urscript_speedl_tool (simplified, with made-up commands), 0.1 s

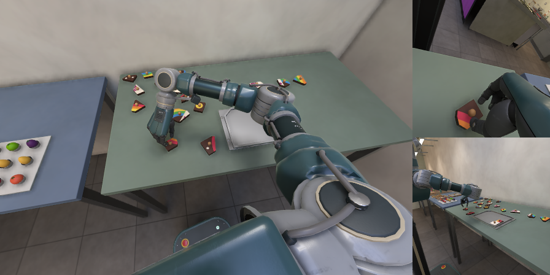R -146 524 314, 0 100 0, -40 0 -92, 15, tips 15 26 125, 15 68 126, 6 44 74, -10 40 66, -22 39 60. Base. Head -22 58. Camera 572, 0 85 52, 100 0 0

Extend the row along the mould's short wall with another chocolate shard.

speedl(in_tool([0.002, -0.002, 0.047, 0.01, 0.04, 0.00]), a=5)
rq_move(217)
set_thumb([0.000, 0.020, 0.000])
set_index([0.003, -0.019, 0.002])
set_middle([0.000, 0.000, 0.000])
set_ring([0.000, 0.000, 0.000])
set_little([0.000, 0.000, 0.000])
set_base([0.000, 0.000, 0.00])
set_head([0.00, 0.00])
